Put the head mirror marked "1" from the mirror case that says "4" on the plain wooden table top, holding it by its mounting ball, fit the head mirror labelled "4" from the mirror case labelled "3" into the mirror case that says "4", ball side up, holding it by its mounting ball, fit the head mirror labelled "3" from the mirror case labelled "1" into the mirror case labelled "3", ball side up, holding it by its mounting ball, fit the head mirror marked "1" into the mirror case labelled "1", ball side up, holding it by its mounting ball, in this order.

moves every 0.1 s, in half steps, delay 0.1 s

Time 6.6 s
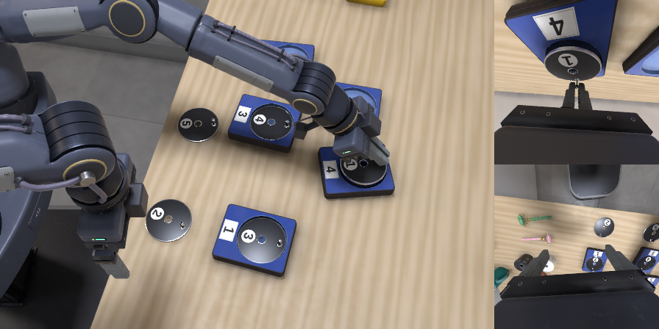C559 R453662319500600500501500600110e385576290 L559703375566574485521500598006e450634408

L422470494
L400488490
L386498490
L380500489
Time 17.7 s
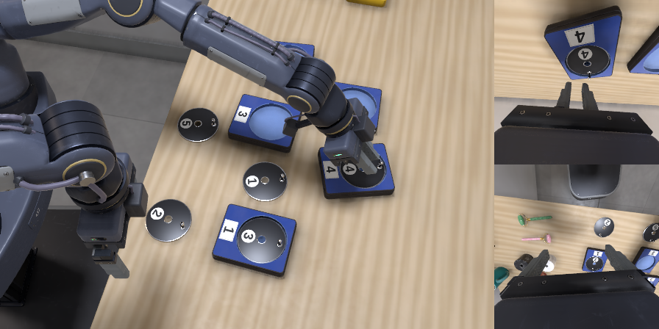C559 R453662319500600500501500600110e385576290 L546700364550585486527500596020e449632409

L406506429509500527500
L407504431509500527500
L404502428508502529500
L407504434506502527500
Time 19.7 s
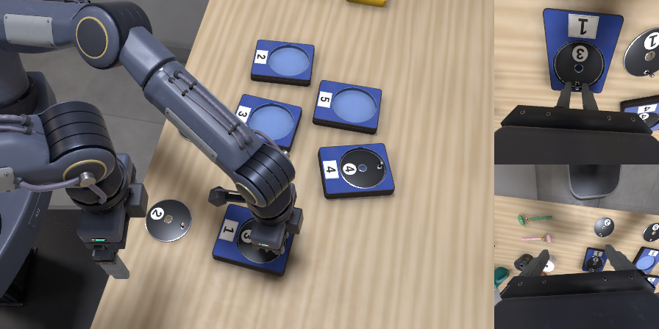C559 R453662319500600500501500600110e385576290 L509711335513599496528500596020e444633388

L497498503500500500480
hold
hold
hold
hold
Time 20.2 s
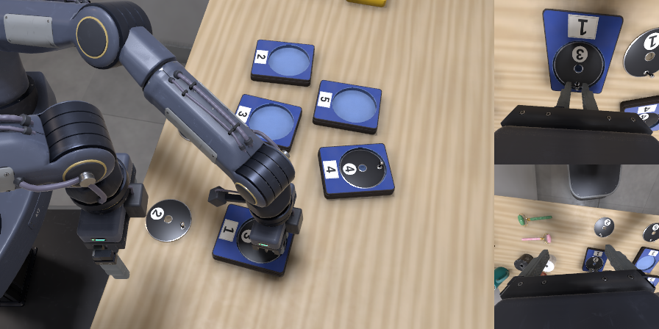C559 R453662319500600500501500600110e385576290 L509711335513599496528500596008e444633388

hold
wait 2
L499492501
L499484501
L499472501
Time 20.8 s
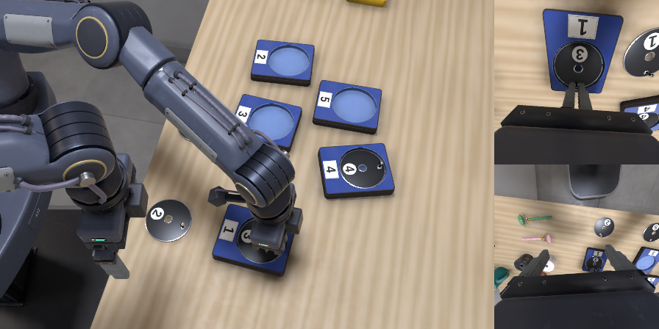C559 R453662319500600500501500600110e385576290 L509710335513599496528500596006e444632388

L497462506
L501456524
L501460548
L506472582e509460571
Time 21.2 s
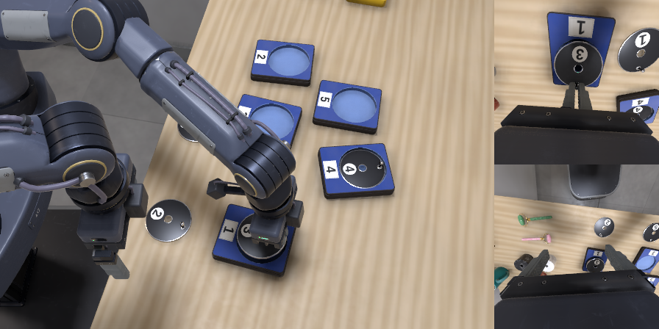C559 R453662319500600500501500600110e385576290 L510702339514599496528500596006e444626392

L507488603
L509496615
L508498616500502500500
L508498616
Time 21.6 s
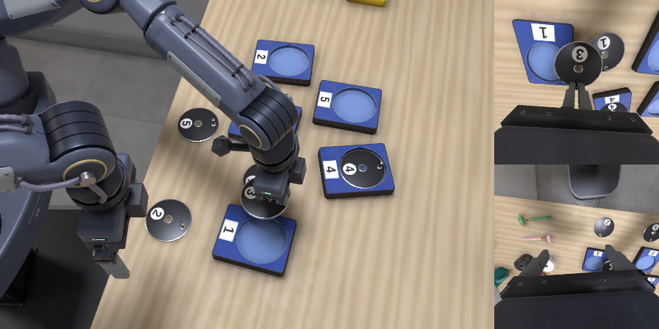C559 R453662319500600500501500600110e385576290 L511701358514599496528500596006e445618410

L508498619
L508498616
L509498615
L508504611e492500571
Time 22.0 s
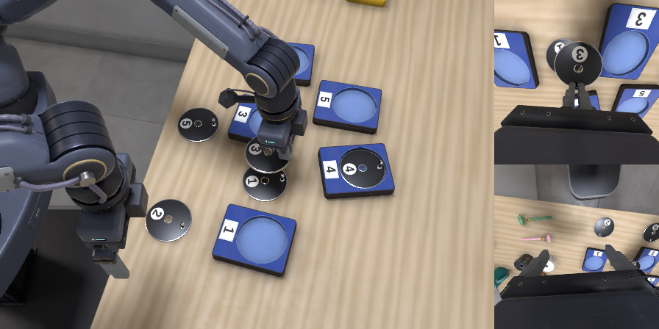C559 R453662319500600500501500600110e385576290 L513701382514599496529500596006e443614426

L507510601
L504522574
L502528540
L500522514
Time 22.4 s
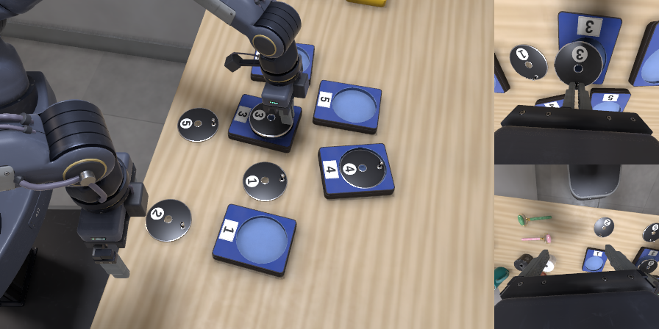C559 R453661319500600500501500600110e385576290 L515705400513599496529500596006e442616435

hold
hold
hold
L499506501
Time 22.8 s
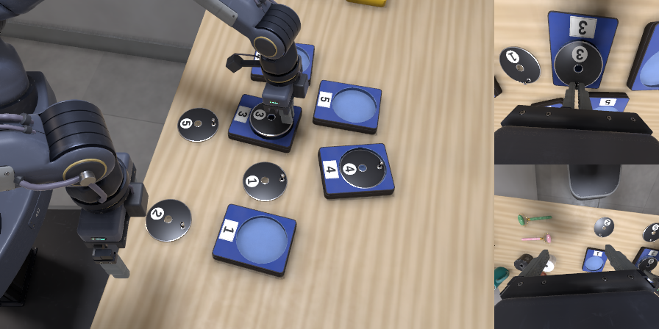C559 R453661319500600500501500600110e385576290 L515706401514599496529500596006e442616435

L499514501
L497518503
L499516501
L499514501
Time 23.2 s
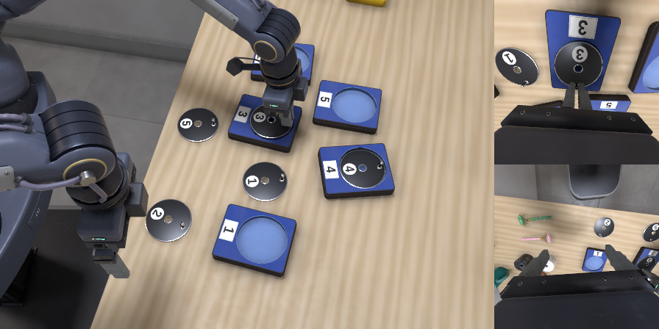C559 R453661319500600500501500600110e385576290 L515710401513599496529500596006e443618435

L499510501
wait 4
L497502500500500500514
hold
hold
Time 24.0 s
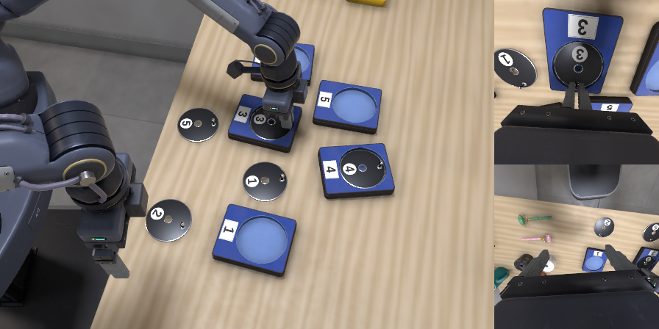C559 R453661319500600500501500600110e385576290 L515711401514599496529500596006e443619435

hold
hold
hold
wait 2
L499484501
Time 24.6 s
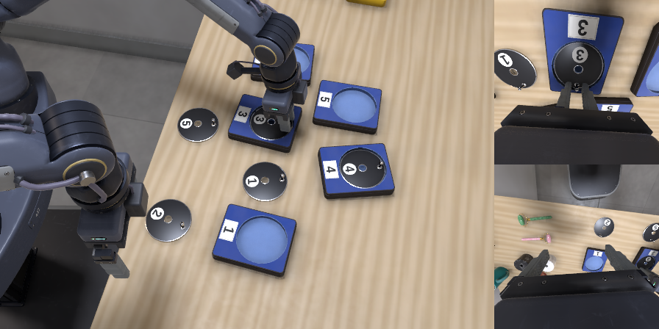C559 R453661319500600500501500600110e385576290 L515711401513599496529500596020e444619435

L497470497
L496454481
L494450459500496500500
L491460426500494500500
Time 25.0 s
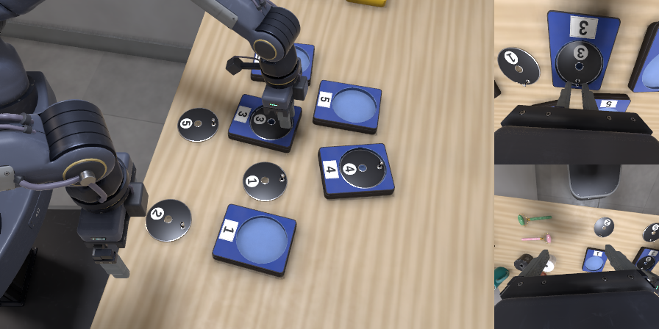C559 R453661319500600500501500600110e385576290 L514704398514599496528500596020e442615433

L486482401500494500500
L483502389500494500500
L486514398500494500500
L489524428500496500500e514526454
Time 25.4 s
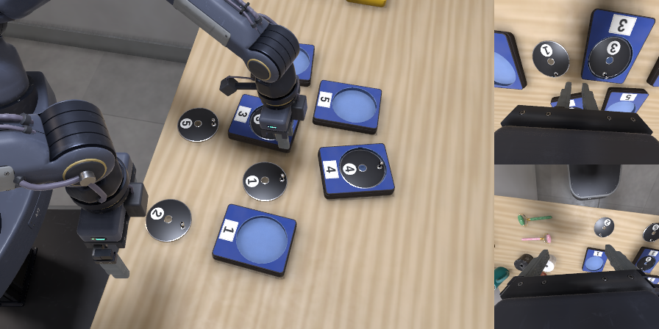C559 R453662319500600500501500600110e385576290 L512702379514599497524500597020e444615420

L493532457500496500500
L498522486
hold
L497498500
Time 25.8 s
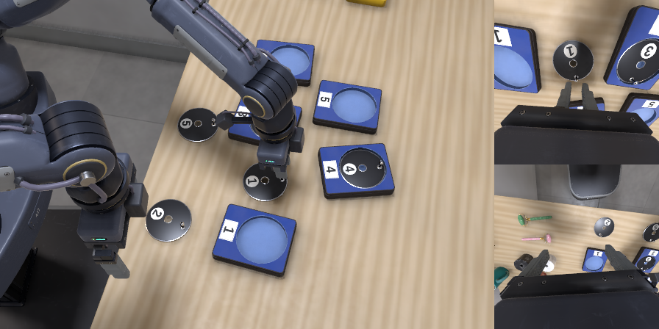C559 R453662319500600500501500600110e385576290 L512707371513599497522500598020e445619416

hold
L497500500
L499512501
L499524501
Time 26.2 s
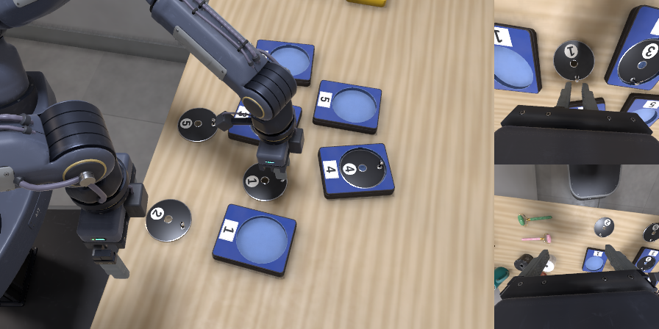C559 R453662319500600500501500600110e385576290 L511708371514599497522500597020e445619416

L499530501
L499526501
L499518501
L497510503
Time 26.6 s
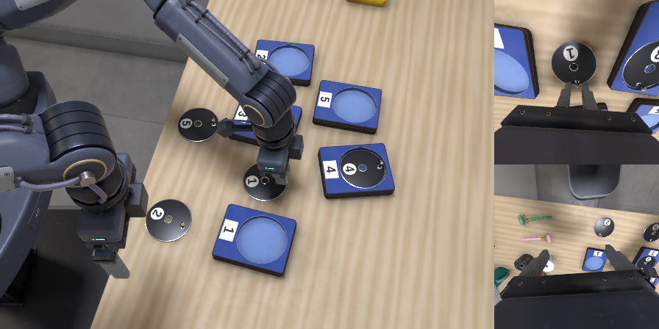C559 R453662319500600500501500600110e385576290 L511713371514599497522500597020e447622415

hold
hold
L499498501499502499480
hold
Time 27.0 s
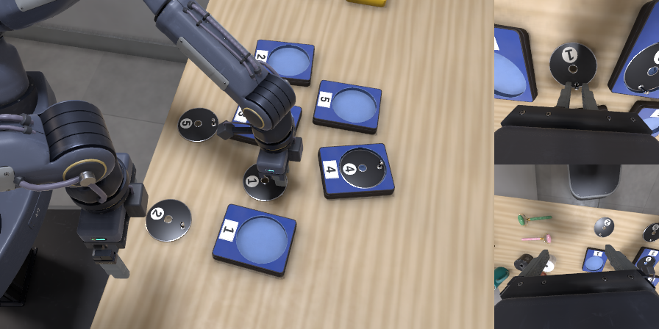C559 R453662319500600500501500600110e385576290 L511714371514599497523500597020e447622416

L499498501500500500500
hold
L499498499
hold
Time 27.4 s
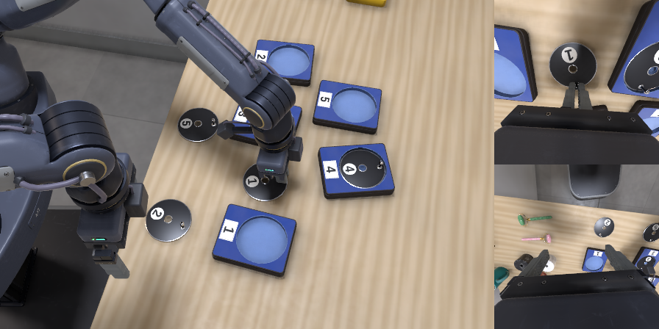C559 R453662319500600500501500600110e385576290 L511714371514599497523500597006e447622415

hold
hold
L499486501
L499470501
L496448498500502500500
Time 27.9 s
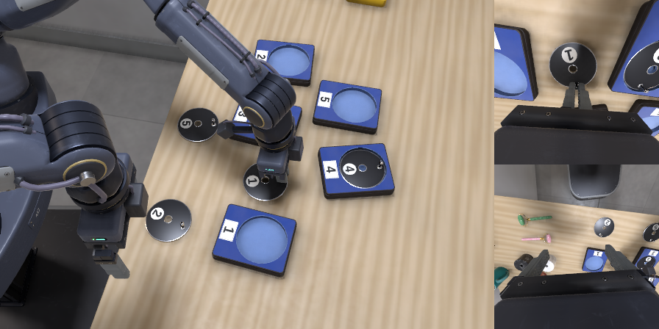C559 R453662319500600500501500600110e385576290 L512712371514599497523500597006e446621416

L496436490500506500500
L495440460500514500500
L492460428500520500500
L492482401500526500500
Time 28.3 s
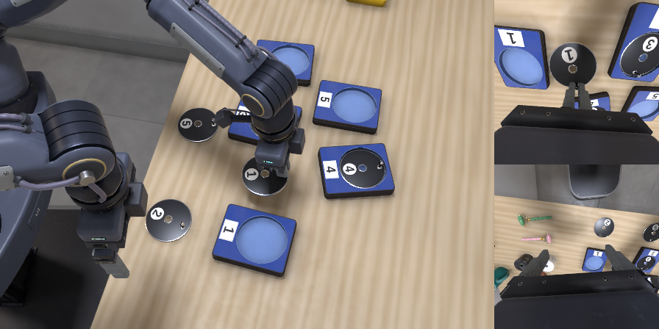C559 R453661319500600500501500600110e385576290 L511701363513599496531500595006e445618412

L491494388500528500500
L489504387500528500500
L490510396499526499500
L492522425499520499500
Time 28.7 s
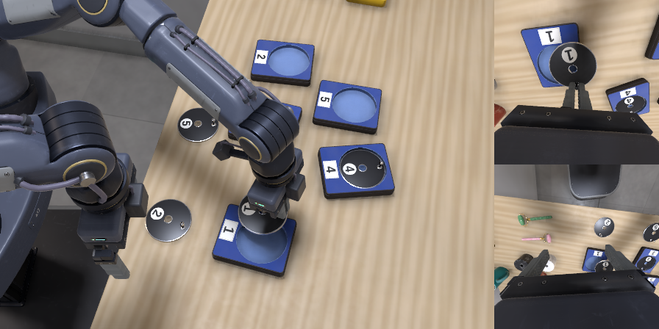C559 R453662319500600500501500600110e385576290 L509702338512599493551500586006e445626395

L495530460499514499500
L498524486
hold
hold
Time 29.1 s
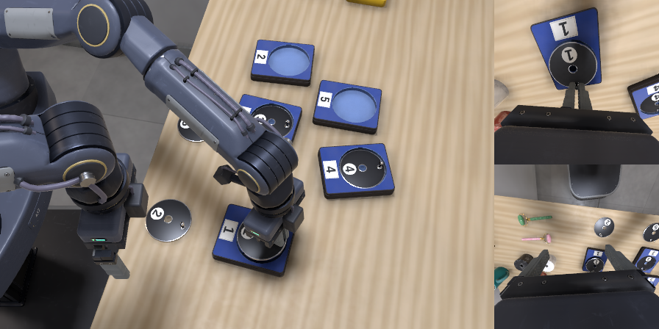C559 R453662319500600500501500600110e385576290 L509706335512599492554500584006e445631391

hold
L499506501
L499514501
L497518503
L497516503
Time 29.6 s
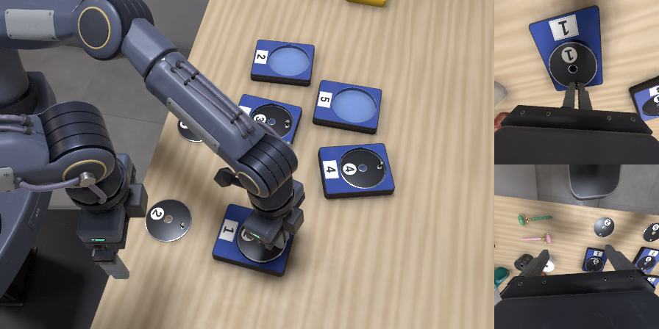C559 R453662319500600500501500600110e385576290 L509709335512599492554500584006e445632391

L497514503
L499508501
L499502501
hold
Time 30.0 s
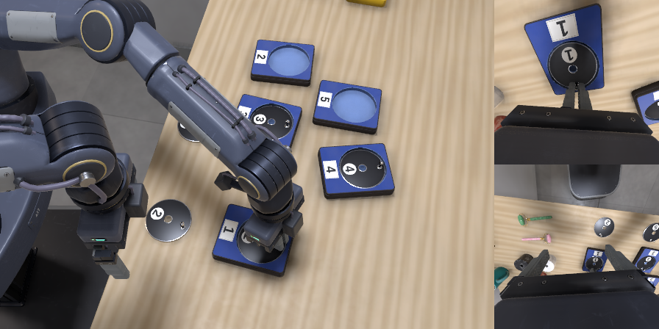C559 R453662319500600500501500600110e385576290 L509711335512599492554500584006e446633391

hold
L497500503500500500514
hold
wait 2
L499492501
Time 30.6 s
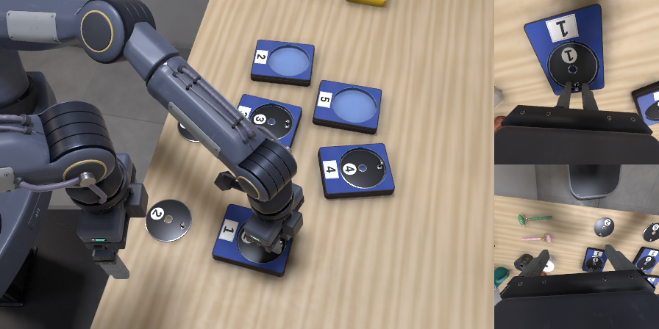C559 R453662319500600500501500600110e385576290 L509711335512599492554500584020e446633391

L499482501
L497464503500500500540
L493444504e495476510
L484426509e492458521
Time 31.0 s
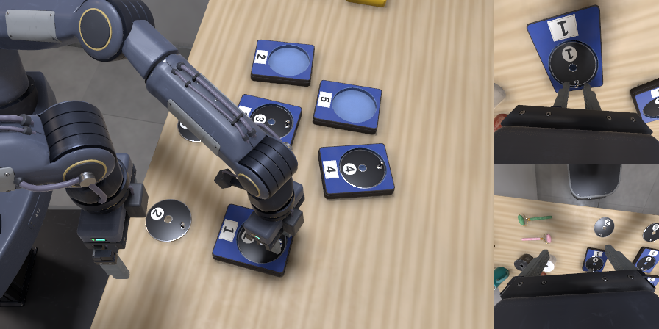C559 R453662319500600500501500600110e385576290 L509706335512599492554500584042e445630391

L474414516e488440531
L464412523
L457416527
L460434524
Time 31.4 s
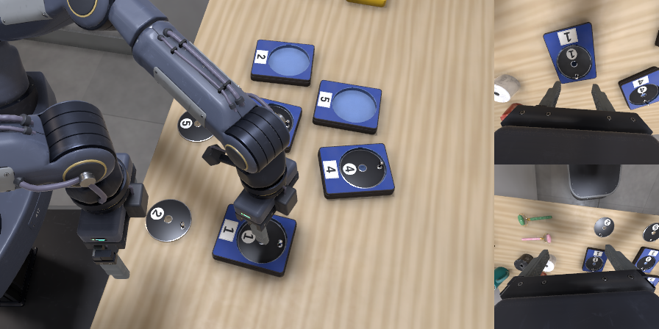C559 R453661319500600500501500600110e385576290 L504689338512599492554500584060e441616399

L470454518
L481472512
hold
hold
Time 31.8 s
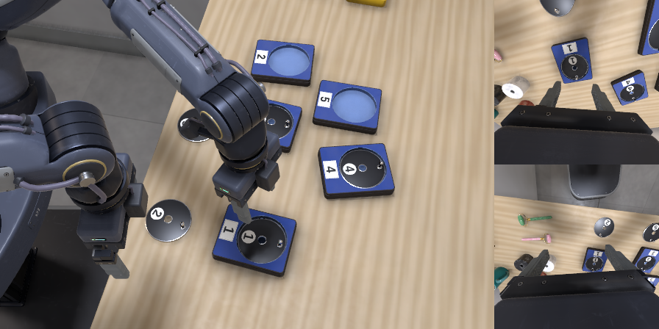C559 R453662319500600500501500600110e385576290 L498681341512599492554500584060e439610403

hold
hold
hold
hold
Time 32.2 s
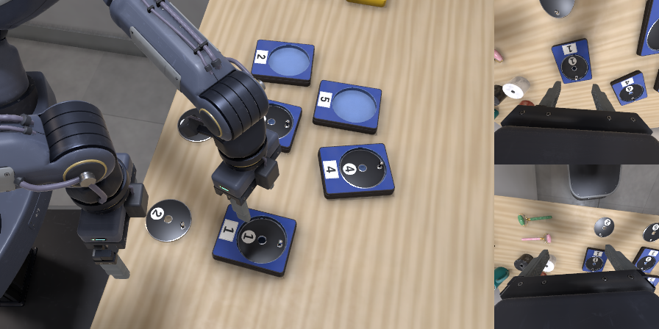C559 R453662319500600500501500600110e385576290 L498681341512599492554500584060e439610403

hold
hold
hold
hold
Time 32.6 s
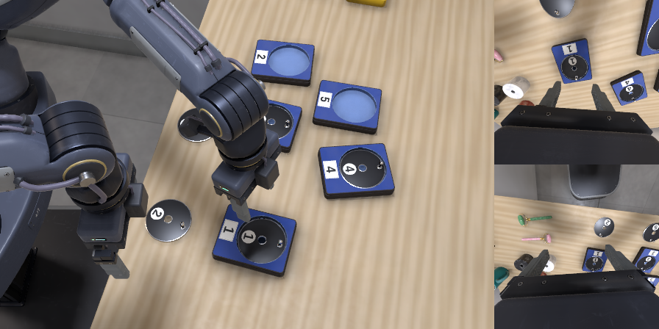C559 R453662319500600500501500600110e385576290 L498681341512599492554500584060e439610403

done
